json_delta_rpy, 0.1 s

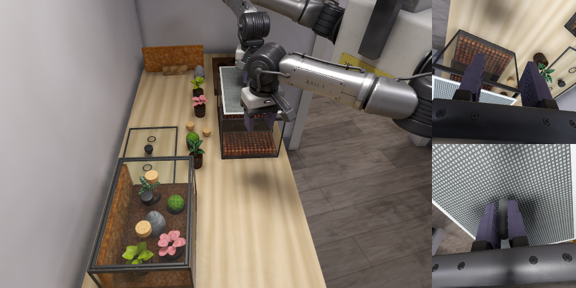R 438 -182 231, 0 0 -100, 71 -70 0, 13. L 566 30 246, 0 0 -100, 97 -25 0, 48. Base. Camera 976 468 739, -38 -61 -70, -85 53 0

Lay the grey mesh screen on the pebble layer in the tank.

{"right": {"position": {"x": -0.1, "y": 0.2, "z": -6.1}, "rotation": {"roll": -0.5, "pitch": 0.3, "yaw": 0.6}, "grip": 0.00}}
